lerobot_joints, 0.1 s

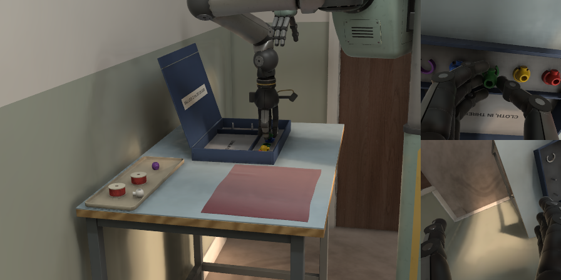R joints 132 47 -130 106 -77 24 51, 514 -319 298, 0 0 -100, 0 100 0, 126, tips 0 -75 145, 23 74 147, 0 74 147, -23 74 147. L joints 88 20 -115 117 -68 -12 117, 375 68 50, -1 0 -100, -38 93 1, 16, tips 0 16 144, 23 -11 146, 0 -18 147, -23 -9 144. Torso joints 781. Base. Camera -499 1568 535, 57 -78 -28, -81 -58 -4
{"right_j1.pos": 132.2, "right_j2.pos": 47.5, "right_j3.pos": -129.7, "right_j4.pos": 105.5, "right_j5.pos": -76.5, "right_j6.pos": 24.3, "right_j7.pos": 51.2, "right_grip.pos": 100, "right_thumb_x.pos": 0.0, "right_thumb_y.pos": -75.3, "right_thumb_z.pos": 145.1, "right_index_x.pos": 23.0, "right_index_y.pos": 73.7, "right_index_z.pos": 146.7, "right_middle_x.pos": 0.0, "right_middle_y.pos": 73.7, "right_middle_z.pos": 146.7, "right_ring_x.pos": -23.0, "right_ring_y.pos": 73.7, "right_ring_z.pos": 146.7, "left_j1.pos": 88.2, "left_j2.pos": 19.7, "left_j3.pos": -115.0, "left_j4.pos": 116.7, "left_j5.pos": -67.7, "left_j6.pos": -12.3, "left_j7.pos": 117.0, "left_grip.pos": 12, "left_thumb_x.pos": 0.0, "left_thumb_y.pos": 15.6, "left_thumb_z.pos": 144.2, "left_index_x.pos": 23.0, "left_index_y.pos": -11.4, "left_index_z.pos": 145.7, "left_middle_x.pos": 0.0, "left_middle_y.pos": -17.7, "left_middle_z.pos": 147.0, "left_ring_x.pos": -23.0, "left_ring_y.pos": -9.4, "left_ring_z.pos": 144.5, "t1.pos": 781.1, "forward.pos": 0.0, "left.pos": 0.0, "turn_left.pos": 0.0}

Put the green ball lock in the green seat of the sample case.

{"right_j1.pos": 132.2, "right_j2.pos": 47.6, "right_j3.pos": -129.8, "right_j4.pos": 105.5, "right_j5.pos": -76.5, "right_j6.pos": 24.3, "right_j7.pos": 51.1, "right_grip.pos": 100, "right_thumb_x.pos": 0.0, "right_thumb_y.pos": -75.3, "right_thumb_z.pos": 145.1, "right_index_x.pos": 23.0, "right_index_y.pos": 73.6, "right_index_z.pos": 146.8, "right_middle_x.pos": 0.0, "right_middle_y.pos": 73.6, "right_middle_z.pos": 146.8, "right_ring_x.pos": -23.0, "right_ring_y.pos": 73.6, "right_ring_z.pos": 146.8, "left_j1.pos": 87.7, "left_j2.pos": 19.9, "left_j3.pos": -115.3, "left_j4.pos": 116.4, "left_j5.pos": -67.2, "left_j6.pos": -12.9, "left_j7.pos": 116.4, "left_grip.pos": 1, "left_thumb_x.pos": 0.0, "left_thumb_y.pos": 7.9, "left_thumb_z.pos": 140.8, "left_index_x.pos": 23.0, "left_index_y.pos": -8.0, "left_index_z.pos": 144.6, "left_middle_x.pos": 0.0, "left_middle_y.pos": -8.1, "left_middle_z.pos": 144.0, "left_ring_x.pos": -23.0, "left_ring_y.pos": -9.7, "left_ring_z.pos": 144.4, "t1.pos": 781.2, "forward.pos": 0.1, "left.pos": 0.1, "turn_left.pos": 0.0}
